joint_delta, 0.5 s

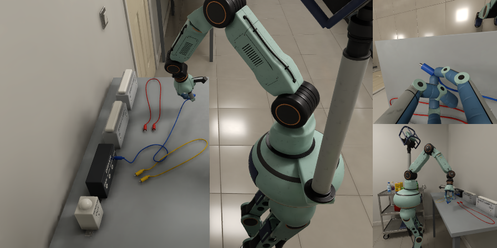R joints 34 36 107 -33 38 -63, 350 -348 83, -20 -31 -93, 52 77 -37, 15, tips 0 28 102, 9 2 146, -9 3 147. Torso joints 322. Base. Camera 272 828 982, 6 -74 -67, -100 -5 -4

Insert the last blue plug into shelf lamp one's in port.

R525516348665738707485t500500500i488500494m511499495
